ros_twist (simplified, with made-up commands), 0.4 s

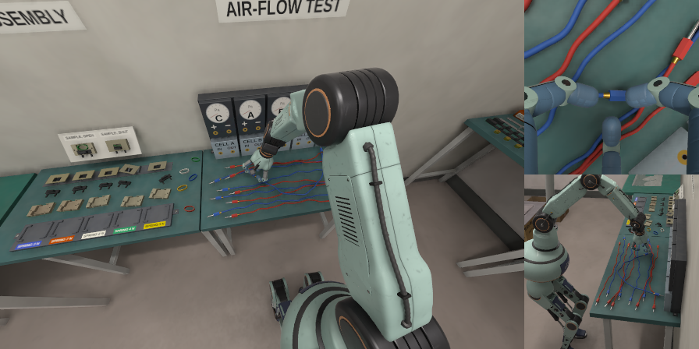R 515 147 48, 7 31 -95, 92 34 18, 28, tips 0 -22 133, 19 11 133, -19 11 133. Base. Head -10 54. Camera 46 197 693, 58 -10 -81, -17 -98 0

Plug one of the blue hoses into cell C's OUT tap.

twist: {linear: {x: 0.003, y: 0.005, z: -0.001}, angular: {x: -0.35, y: -0.29, z: -0.41}}
gripper: {position: 0.028}
thumb: {thumb_x: 0.000, thumb_y: 0.000, thumb_z: 0.000}
index: {index_x: 0.000, index_y: 0.000, index_z: 0.000}
middle: {middle_x: 0.000, middle_y: 0.000, middle_z: 0.000}
cmd_vel: {linear: {x: 0.000, y: 0.000}, angular: {z: 0.000}}
head: {pan: 0.00, tilt: 0.00}
